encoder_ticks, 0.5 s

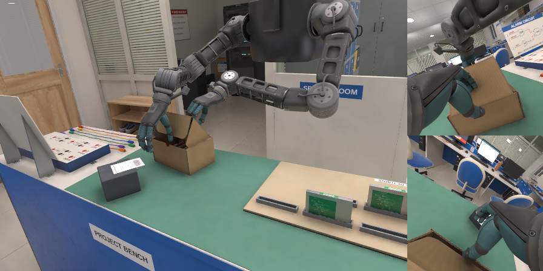R joints 60 12 -60 65 36 -63 37, 696 -25 121, -2 5 -100, 98 19 -1, 81, tips 15 -2 124, 21 94 125, 4 94 125, -13 95 121. L joints 37 16 -71 108 160 83 -93, 520 -57 137, 45 -18 -87, -89 -18 -42, 50, tips 15 -14 125, 21 -79 126, 4 -79 125, -13 -79 122. Torso joints 382. Base. Camera 1103 745 465, -57 -74 -36, -76 64 -10
2726,2187,1361,2783,2455,1330,2466,81,15,-2,124,21,94,125,4,94,125,-13,95,121,2466,2225,1241,3273,3868,2988,988,50,15,-14,125,21,-79,126,4,-79,125,-13,-79,122,382,0,0,2048

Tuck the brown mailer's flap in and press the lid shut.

2727,2180,1360,2767,2460,1333,2460,82,15,-3,124,21,94,125,4,94,125,-13,95,121,2384,2155,1399,3246,3918,2968,836,51,15,-14,125,21,-79,126,4,-79,126,-12,-81,121,382,0,0,2048
